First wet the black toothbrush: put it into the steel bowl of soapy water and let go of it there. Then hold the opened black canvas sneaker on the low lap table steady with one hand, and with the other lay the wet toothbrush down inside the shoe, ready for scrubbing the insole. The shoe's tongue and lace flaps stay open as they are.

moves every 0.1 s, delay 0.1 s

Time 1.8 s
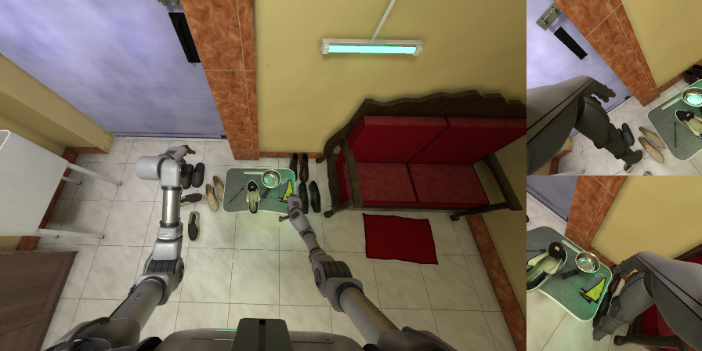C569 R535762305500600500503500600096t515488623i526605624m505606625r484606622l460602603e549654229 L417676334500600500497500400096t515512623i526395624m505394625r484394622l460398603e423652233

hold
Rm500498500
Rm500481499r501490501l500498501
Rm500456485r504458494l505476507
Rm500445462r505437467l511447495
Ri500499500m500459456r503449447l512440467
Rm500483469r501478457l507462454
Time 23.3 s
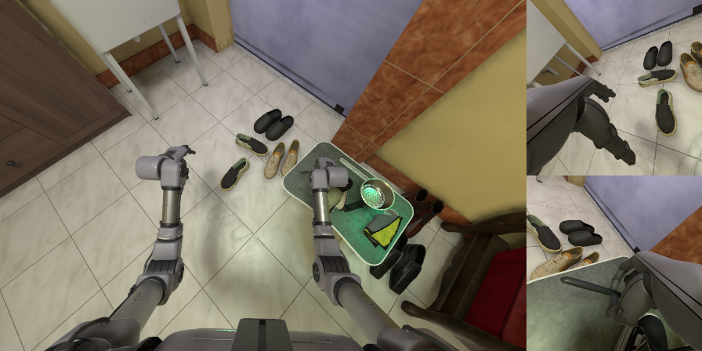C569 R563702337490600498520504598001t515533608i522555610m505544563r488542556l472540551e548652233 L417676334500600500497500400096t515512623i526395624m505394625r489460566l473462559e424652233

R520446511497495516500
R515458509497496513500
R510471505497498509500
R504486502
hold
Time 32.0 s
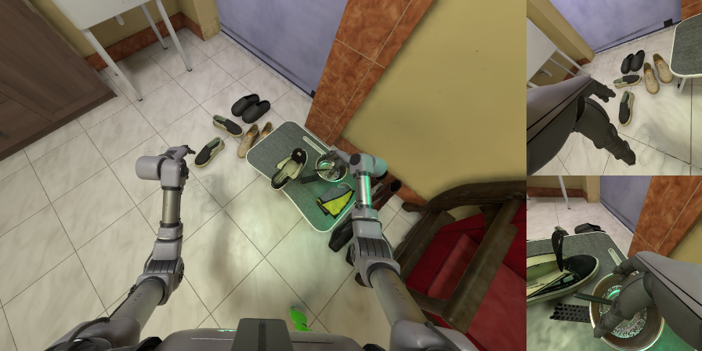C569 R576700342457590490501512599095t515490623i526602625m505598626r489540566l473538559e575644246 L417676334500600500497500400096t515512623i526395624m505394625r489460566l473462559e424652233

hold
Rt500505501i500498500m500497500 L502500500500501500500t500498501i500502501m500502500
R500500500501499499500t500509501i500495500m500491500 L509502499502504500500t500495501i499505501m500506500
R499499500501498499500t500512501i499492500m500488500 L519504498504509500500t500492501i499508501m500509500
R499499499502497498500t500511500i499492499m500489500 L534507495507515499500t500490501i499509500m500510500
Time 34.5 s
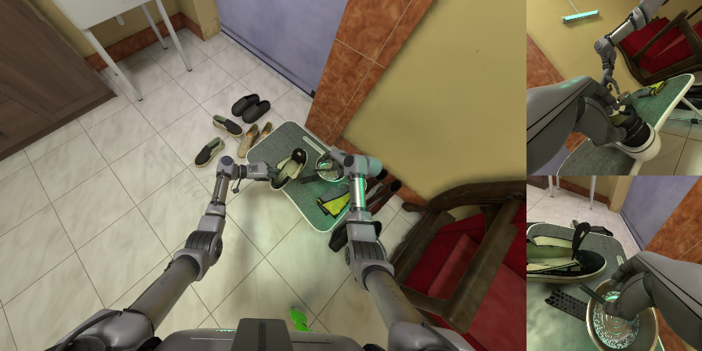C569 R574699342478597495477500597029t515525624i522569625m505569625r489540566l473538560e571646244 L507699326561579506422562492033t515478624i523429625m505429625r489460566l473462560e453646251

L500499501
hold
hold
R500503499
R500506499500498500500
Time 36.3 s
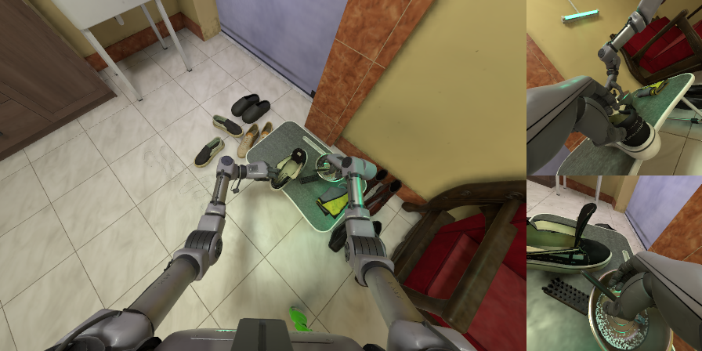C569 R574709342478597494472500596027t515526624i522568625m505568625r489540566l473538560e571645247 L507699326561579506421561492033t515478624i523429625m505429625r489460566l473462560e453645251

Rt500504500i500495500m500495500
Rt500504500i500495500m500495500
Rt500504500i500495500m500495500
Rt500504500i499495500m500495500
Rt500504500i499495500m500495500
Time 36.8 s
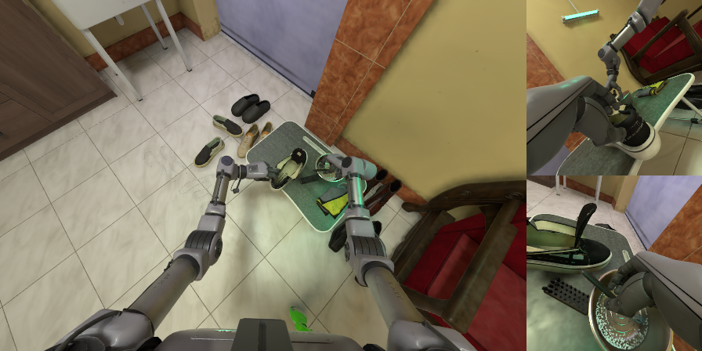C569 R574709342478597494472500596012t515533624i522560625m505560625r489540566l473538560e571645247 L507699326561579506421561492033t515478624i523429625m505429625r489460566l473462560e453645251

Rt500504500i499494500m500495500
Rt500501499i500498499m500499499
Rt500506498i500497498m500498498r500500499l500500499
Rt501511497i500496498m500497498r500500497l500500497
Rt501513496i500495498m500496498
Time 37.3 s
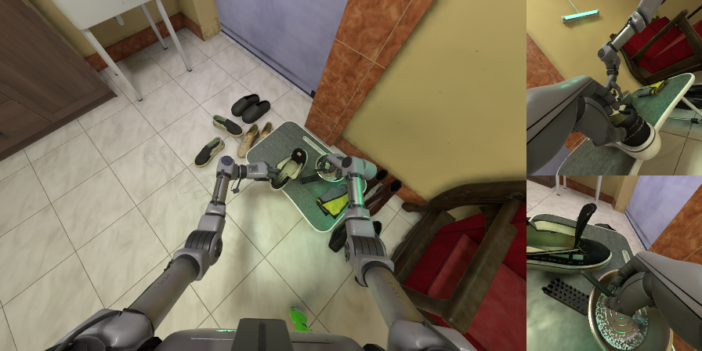C569 R574709342478597494472500596008t515534624i521557625m505557625r489540566l473538559e571645247 L507699326561579506421561492033t515478624i523429625m505429625r489460566l473462560e453645251

R500497500t501511496r500500497l500500497
R500493500t501511497i499493498m500494498r500500497l500500498
R500485500l500500498
R500478500r500500497l500500498
R500469500
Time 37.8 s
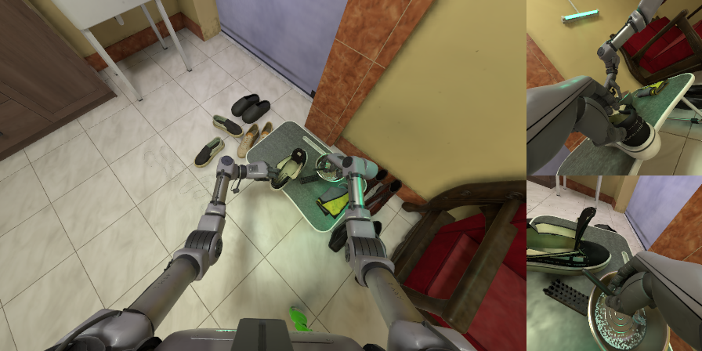C569 R574706342478597494472500596007t515535624i521557626m505557625r489540561l473538556e571645246 L507699326561579506421561492033t515478624i523429625m505429625r489460566l473462560e453645251

R500467500500500500500r500501497l500501498
R500472500
R500481500
R500490500500500500500r500501498l500501498
hold
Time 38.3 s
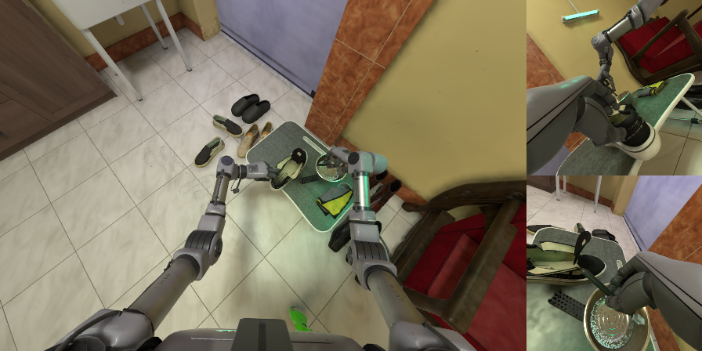C569 R574693342479597494472500596007t515535624i521556626m505556625r488541558l473539553e573646244 L507699326561579506422561492033t515478624i523429625m505429625r489460566l473462560e453645251

hold
R500500499 L500501500t500499500
R498496494500498500500 L501504500t500496500i500504500m500504500
R494490486500497501500 L502507500500499500500t500495500i500505500m500505500
R486482474500494502500 L502510499500498500500t500495500i500505500m500505500
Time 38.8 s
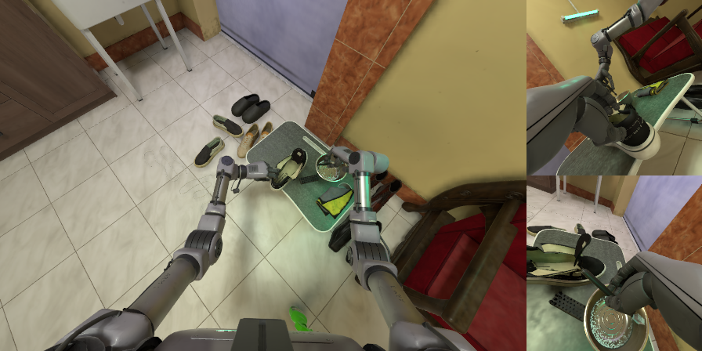C569 R574691341479598494472500596007t515535624i521556626m505557625r488542556l472540551e574646243 L507700326561579506422561492032t515476624i523430625m505430625r489460566l473462560e453645252

R478476464500491502500 L502513498t500496500i500505500m500505500
R470473459500488503500 L501512498t500496500i500505500m500505500
R463474461500486504500 L500508499t500496500i500505500m500505500
R456477470499484504500 Lt500496500i500505500m500505500
R449481479499482505500 Lt500496500i500505500m500505500
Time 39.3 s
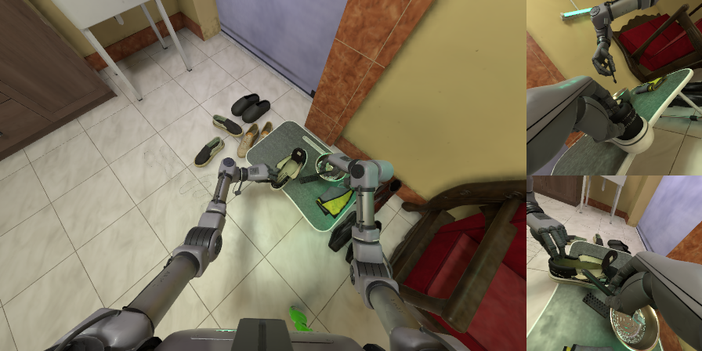C569 R562680324477597491457498590007t515535624i521556626m505556625r488542556l472540551e574650230 L508705326561579507422562491016t515469624i522438625m505438625r489460566l473462560e452644254

R444489492499482505500 Lt500501500i499505500m500501500
R442497504499482505500 Li499506500
R442504517498484504500 Li499506500m500500499
R447510525498486504500 Lt500498499i500502499m500502499
R457516526499488503500 Lt500493498i500503498m500504498r500500498l500500499
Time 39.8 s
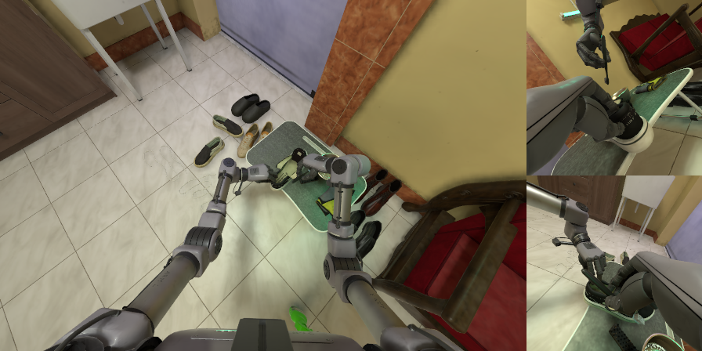C569 R535675321474595482432495573007t515535624i521556626m505556625r488542556l472540551e553651237 L508705326561579507422561491012t515469624i521445626m505439626r489460566l473462560e453644254

R470519521500492502500 Lr500500497l500500497
R484517512500496501500 Lr500500497
R494513505t502512496m500495498r500501500l500501499 Lt501495499r500500497l500500497
R499507501 Lr500500497l500500498
Lr500500497l500500498
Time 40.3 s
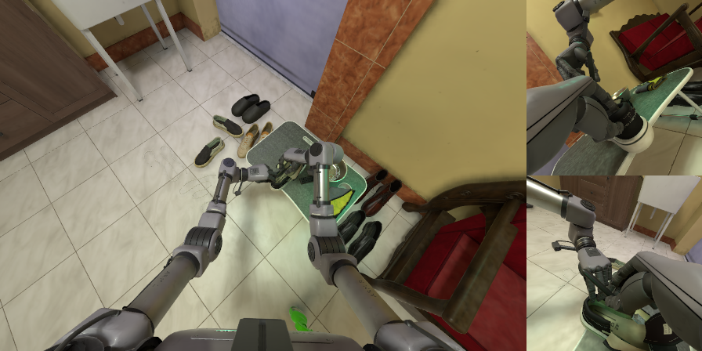C569 R520683330473593477423494564007t515535624i521556626m505557625r488542556l472540551e544646248 L508705326561579507422561491009t514467624i521446625m505440625r489460563l473462556e453644254

hold
L500500501m500504499r500499498l500499499
hold
R501500500
hold
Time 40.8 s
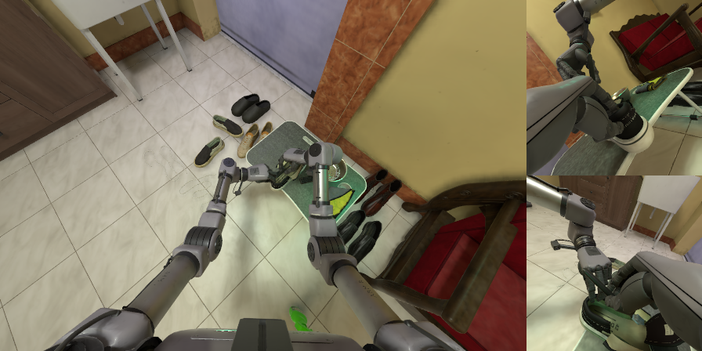C569 R520684330473594477424493564006t515535624i521557626m505557626r488543556l472540550e544646248 L508705326561579507422561491009t515467624i521446625m505440625r488459559l473461554e453644254

hold
R501504501
R501510502
R503518503500501500500
R504524505
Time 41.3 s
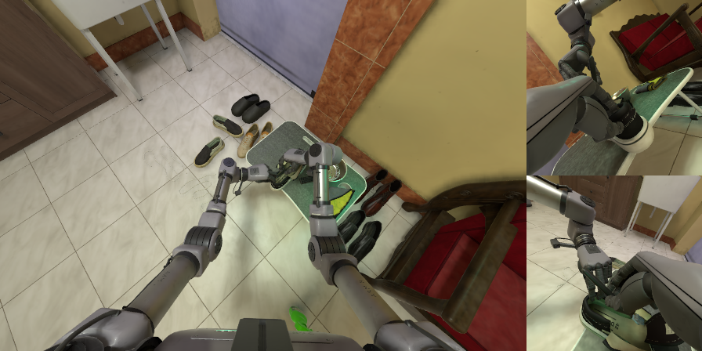C569 R521687330473594477424493564006t515535624i521557626m505557626r488543556l472540550e545646248 L508705326561579507422561491009t515467624i521446625m505440625r488459559l473461554e452644254

R506527506500501500500
R507526507500501500500
R508523509501501499500
R509520510503501498500
R508517510506501496500
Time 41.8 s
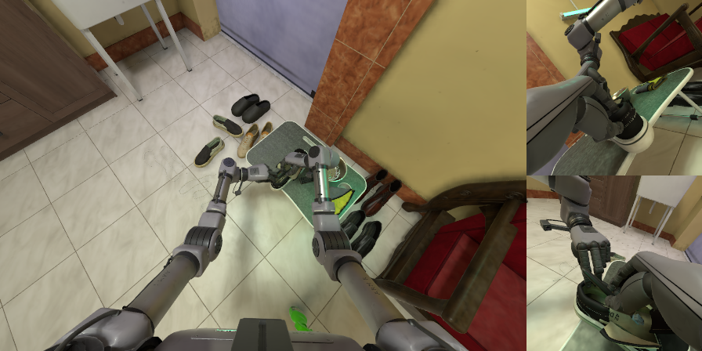C569 R524699334473594478425494566006t515535624i521557626m505557626r488543556l472540550e548644252 L508705326561579507422561491009t515467624i521446625m505440625r488459559l473461554e452644254

R508515509507500494500
R507513508509500492500 Lt502495499i500501500l500500499
R507512507511500491500
R505512504510500491500
R503511503509500492500
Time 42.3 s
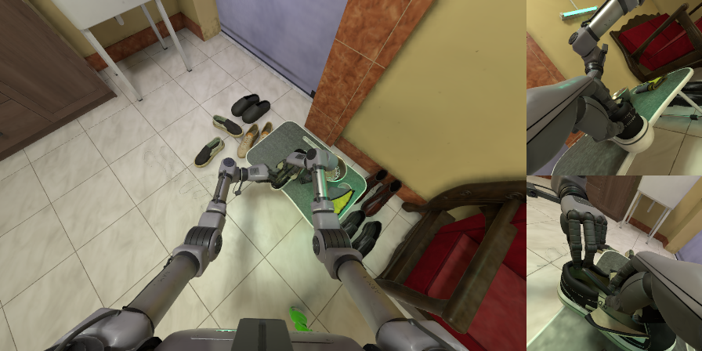C569 R529707339485598492424493565006t515535624i521557626m505557626r488543556l472540550e546645250 L508705326561579507422561491009t515467624i521445625m505440626r488459559l473461553e452644254

R502508503508500494500
R501505502505500496500
R501503500502500498500
hold
hold
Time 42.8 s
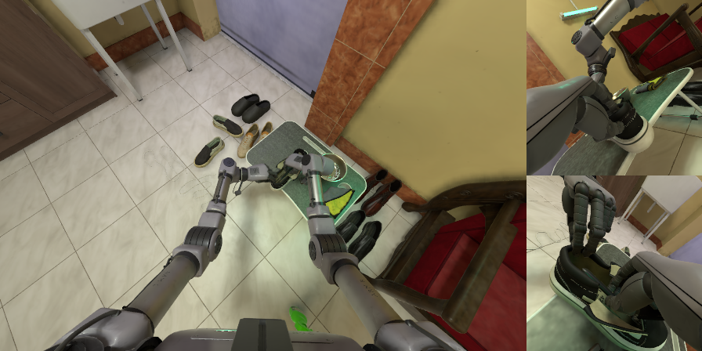C569 R530710340492600501424493564006t515535624i521557626m505557626r488543556l472540550e545646248 L508705326561579507422561491009t515467624i521445626m505440626r488459559l473461553e452644254

Li500502499m500505497
Rt501508497i500495498m500496498
Rt500503499i500498499m500499499
Rt500499500i500501500m500501500
hold
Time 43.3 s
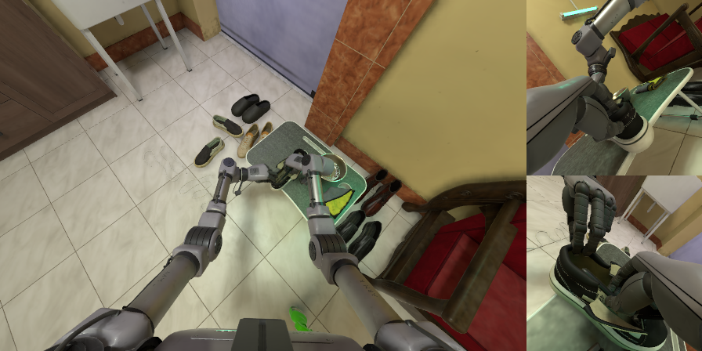C569 R530710340492600501424493564007t515535624i521557625m505557625r488543556l472540550e545646248 L508705326561579507422561491009t515467624i521445625m505440625r488459559l473461553e452644254

Ri500501500m500501500
Rt500499500i500501500m500501500
Rt500497500i500503500m500503500
Rt500496500i500503500m500503500
Rt500498500i500504500m500503500r500499502l500499502
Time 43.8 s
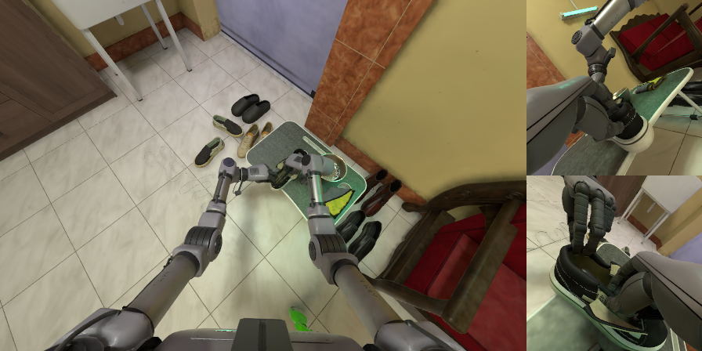C569 R530710340492600501424493564012t515532624i522559626m505559626r488543556l472540550e545646248 L508705326561579507422561491009t515467624i521445625m505440625r488459559l473461553e452644254

Rm500503500r500498504l500498504
hold
R499498499
R498494499m500503501
R497487498m500503501
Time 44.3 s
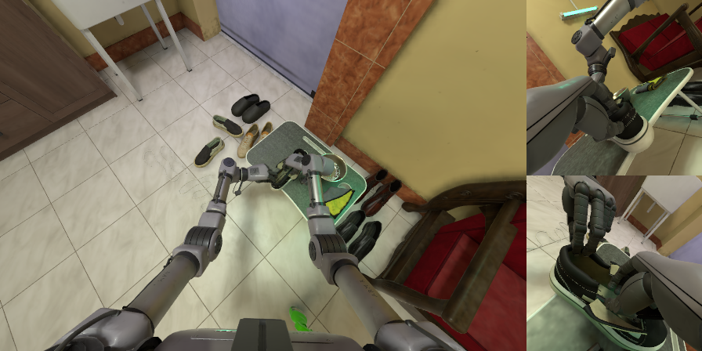C569 R530709340492600501424493564017t515531624i522563626m505562625r488541560l473539554e544646248 L508705326561579507422561491009t515467624i521445625m505440625r488459559l473461553e452644254

R497479497t500501500m500501500r500500502l500500501
R496471495i500499500m500499500r500499504l500499503
R496468495r500499504l500499504
R496471496r500500504
R497479497500500500500l500500502
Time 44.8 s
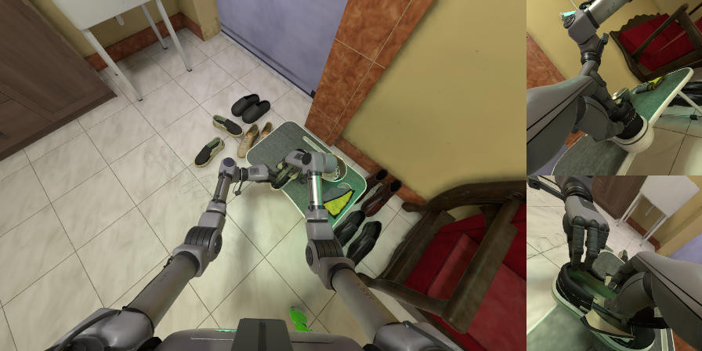C569 R528697338492600501424493564016t515532624i522562626m505563626r489540564l473538558e541647244 L508705326561579507422561491009t515467624i521445625m505440625r488459559l473461553e452644254

R499489498
Rl500500501
hold
hold
R503495496t500498500i500501500m500501500 Lt501496500m500504499
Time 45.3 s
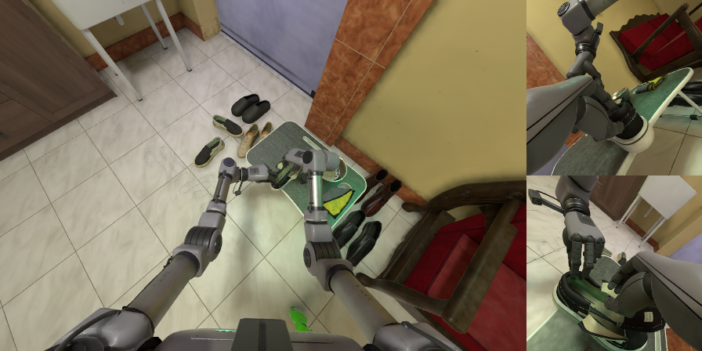C569 R528693337492600501424493564016t515532624i522562626m505562626r489541566l473538559e541648244 L508705326561579507422561491009t515467624i521445625m505440625r488459559l473461553e452644254

R506490490t500495500i500505500m500505500 Lt500499500i500501500m500501500
R512484480t500492500i501508500m500507500 Lt500501500i500499500m500499500
R517480472
R522480465 Lt500501500i500499500
R524484460 L500499500t500502500i500499500m500499500
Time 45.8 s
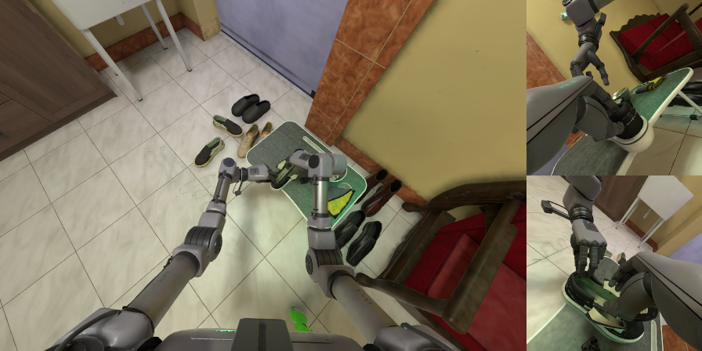C569 R532687330492600502424493564029t515525624i522569626m505569626r489541566l473538559e543650238 L508705326561579507422561491011t515468624i521444625m505439625r488459559l473461553e453644254

R525489457 L500495499t500504500i500497500m500497500
R523492459 L499491499t500508500i501492500m500493500r500501502l500500502
R518494467 L495484501t500508500i501487500m500492500r500501504l500501504
R512497479 L488480502t500505500r500501505l500501505
R505499491 L474479507t500501500r500500505
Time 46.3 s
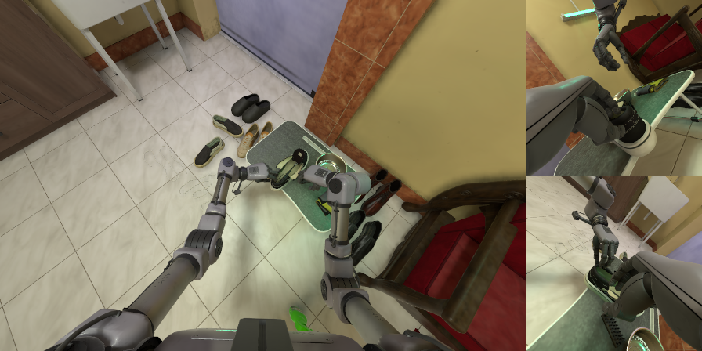C569 R544680309493600502424493564031t515524624i523570626m505570626r489541566l473538559e556656219 L507701326561579507422562491029t515476624i522434625m505431625r489460562l473462556e452646250

L463480510l500500502
R499500501 L454483513l500500501
L454486512l500500501
R500500500 L464490509
L477494505
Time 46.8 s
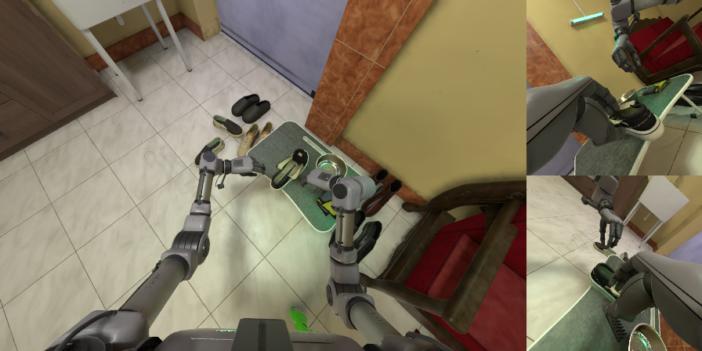C569 R545680308492600502424493564031t515524624i523570626m505570626r489541566l473538559e557656217 L489692331561579507421561491031t515476624i523430625m505430625r489460566l473462559e441646251

L489497503
hold
hold
hold
hold
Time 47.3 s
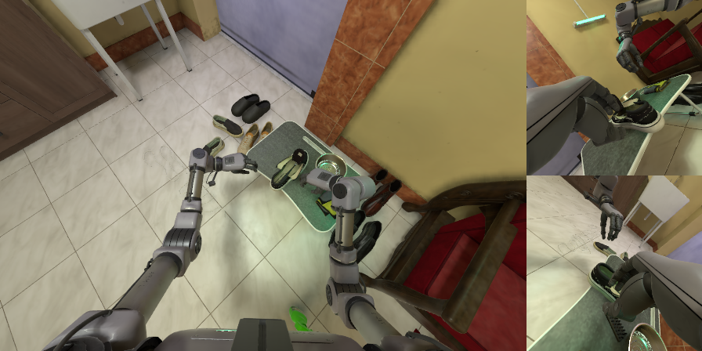C569 R545680308492600501424493564031t515524624i523570626m505570626r489541566l473538559e557656218 L483690332561579507422562491031t515476624i523430625m505430625r489460566l473462559e436645253

hold
hold
hold
hold
hold
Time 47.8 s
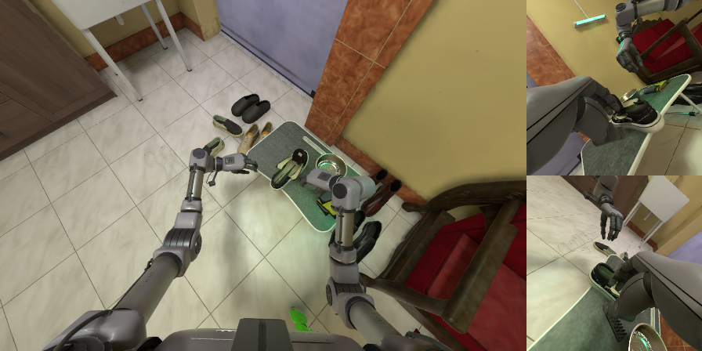C569 R545680308492600501424493564031t515524624i523570626m505570626r489541566l473538559e557656218 L483690332561579507422561491031t515476624i523430625m505430625r489460566l473462559e437645253

hold
hold
hold
hold
hold
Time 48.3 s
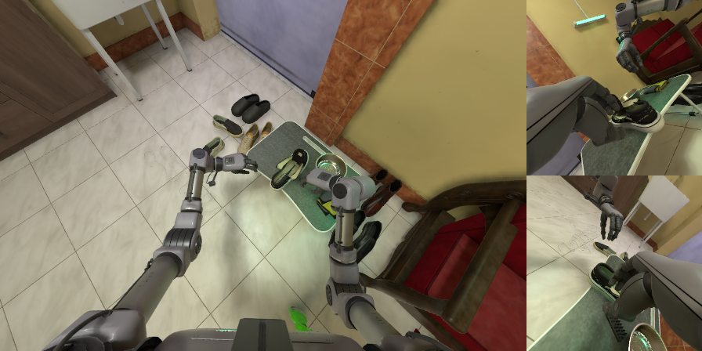C569 R545680308492600501424493564031t515524624i523570626m505570626r489541566l473538559e557656218 L483690332561579507422561491031t515476624i523430625m505430625r489460566l473462559e437645253

hold
hold
hold
hold
hold
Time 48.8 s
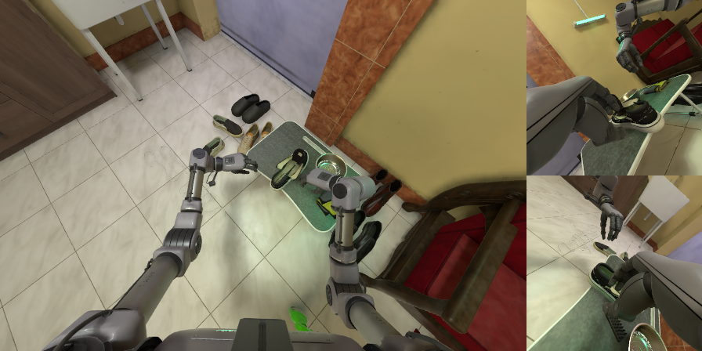C569 R545680308492600501424493564031t515524624i523570626m505570626r489541566l473538559e557656218 L483690332561579507422562491031t515476624i523430625m505430625r489460566l473462559e437645253

done
